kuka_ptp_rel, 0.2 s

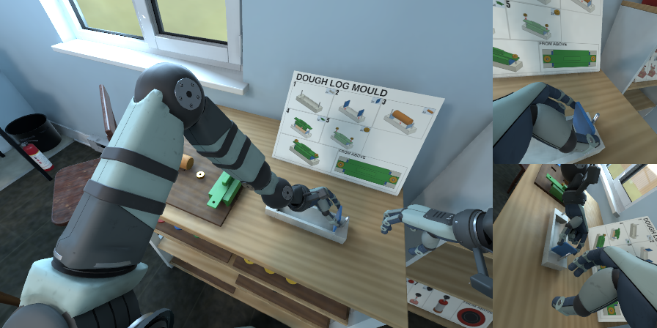R joints 148 52 33 123 28 -18 -75, 438 -177 958, 0 1 -100, 53 85 1, 44, tips 12 11 104, 20 67 105, 5 67 105, -9 34 56. L joints 124 8 26 113 -17 23 24, 492 -61 893, -10 -82 -56, -98 -1 20, 33, tips 13 -7 105, 12 -69 105, 5 -38 52, -9 -36 46. Torso joints 667. Base. Head 24 47. Camera 127 32 1400, 62 28 -73, 41 -91 0

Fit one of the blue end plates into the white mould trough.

L: PTP_REL {A1 -0.34, A2 -0.29, A3 0.14, A4 -0.33, A5 0.08, A6 0.13, A7 0.11}
L: GRIP(18.2)
